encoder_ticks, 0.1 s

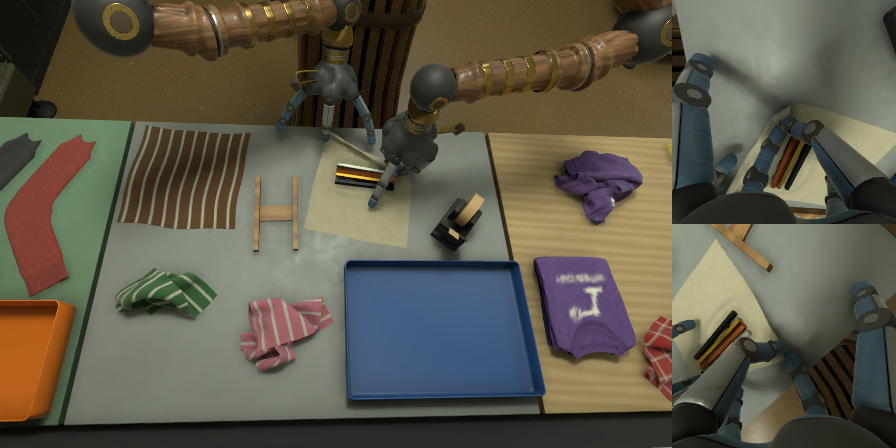R joints 35 58 -147 133 7 -98 -53, 331 -94 35, 45 -7 -89, -89 8 -45, 0, tips 0 -10 178, 119 0 176, 0 9 177, -118 0 176. L joints 52 51 -122 119 41 -87 -46, 419 89 21, 0 1 -100, 57 82 1, 0, tips 0 9 181, 124 0 173, 0 -10 181, -120 0 176. Torso joints 478. Base. Camera 890 -125 800, -37 7 -93, 1 100 7
2444,2713,379,3558,2133,935,1445,0,0,-10,178,119,0,176,0,9,177,-118,0,176,2645,2633,663,3401,2519,1059,1529,0,0,9,181,124,0,173,0,-10,181,-120,0,176,478,0,0,2048

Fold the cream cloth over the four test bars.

2444,2713,379,3558,2133,934,1445,0,0,-7,176,119,0,176,0,5,174,-118,0,176,2649,2635,659,3410,2516,1058,1533,0,0,-9,171,120,0,176,0,13,167,-118,0,176,478,0,0,2048
